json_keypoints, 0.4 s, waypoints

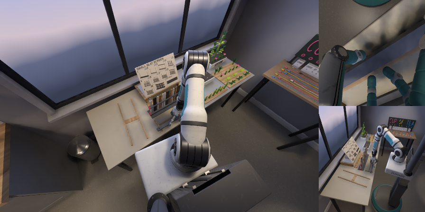R 421 -207 40, 0 0 -100, 99 17 0, 44, tips 0 -30 147, 113 -37 129, 18 24 147, -18 24 146, -109 -35 133. Base. Camera 7 156 1015, 50 -22 -83, -41 -91 0
{"arm": {"points": [421.2, -207.7, 160.3, 389.4, -212.7, 40.3, 452.7, -201.9, 40.3], "thumb": [0.0, -30.5, 146.7], "index": [112.7, -37.0, 128.9], "middle": [17.7, 24.1, 146.6], "ring": [-17.8, 24.1, 146.3], "little": [-109.1, -35.3, 132.6]}, "base": [0.0, 0.0, 0.000]}

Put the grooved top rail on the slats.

{"arm": {"points": [421.1, -207.3, 148.2, 389.5, -212.5, 28.2, 452.9, -201.6, 28.3], "thumb": [0.0, -30.6, 146.7], "index": [112.1, -36.2, 129.6], "middle": [17.9, 24.1, 146.5], "ring": [-17.9, 24.2, 146.3], "little": [-112.8, -36.4, 128.9]}, "base": [0.2, 0.1, 0.000]}
